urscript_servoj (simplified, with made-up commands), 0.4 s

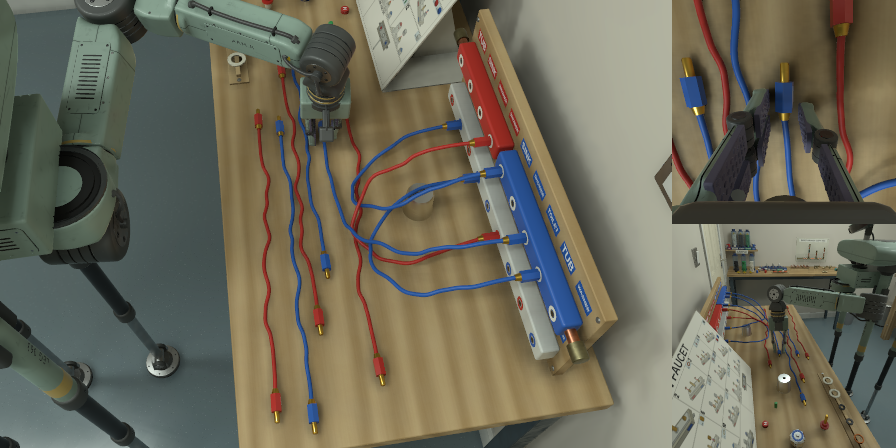R joints -85 106 83 116 -98 -96 -115, 612 227 22, -1 21 -98, 99 -12 -4, 26. Torso joints 585. Base. Camera 516 -519 935, 8 51 -86, 99 -16 0
servoj([-1.4765, 1.8534, 1.4497, 2.0280, -1.7026, -1.6787, -2.0054])
rq_move(199)
set_torso([0.585])
set_base([0.000, 0.000, 0.0000])

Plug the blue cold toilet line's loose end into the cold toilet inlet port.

servoj([-1.4756, 1.8495, 1.4506, 2.0233, -1.7055, -1.6786, -2.0014])
rq_move(254)
